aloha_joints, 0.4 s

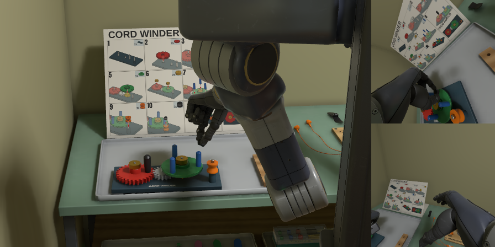R joints -4 33 -1 100 38 -73 12, 567 -13 1089, 16 68 -72, 92 15 35, 96, tips 15 -12 123, 21 106 124, 4 106 125, -13 107 122, -28 104 102. L joints -42 29 55 97 -47 -75 -1, 505 312 901, -13 32 -94, -89 -45 -3, 3, tips 15 -34 124, 16 -60 125, 7 -44 66, -10 -42 58, -21 -41 53. Torso joints 613. Base. Camera -781 150 1499, 91 14 -40, 15 -99 -1
[-0.728, 0.514, 0.963, 1.692, -0.818, -1.307, -0.022, 0.03, 0.015, -0.034, 0.124, 0.016, -0.060, 0.125, 0.007, -0.044, 0.066, -0.010, -0.042, 0.058, -0.021, -0.041, 0.053, -0.067, 0.576, -0.017, 1.743, 0.655, -1.272, 0.214, 1.00, 0.015, -0.012, 0.123, 0.021, 0.106, 0.124, 0.004, 0.106, 0.125, -0.013, 0.107, 0.122, -0.028, 0.104, 0.102, 0.613, 0.000, 0.000, 0.000]

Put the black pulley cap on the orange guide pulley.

[-0.782, 0.207, 0.994, 1.957, -0.242, -1.310, -0.477, 0.00, 0.016, -0.046, 0.121, 0.018, -0.049, 0.122, 0.007, -0.045, 0.063, -0.010, -0.043, 0.057, -0.022, -0.042, 0.051, -0.067, 0.577, -0.016, 1.741, 0.655, -1.270, 0.214, 1.00, 0.015, -0.012, 0.123, 0.021, 0.106, 0.124, 0.004, 0.106, 0.125, -0.013, 0.107, 0.122, -0.028, 0.104, 0.102, 0.613, 0.000, 0.000, 0.000]
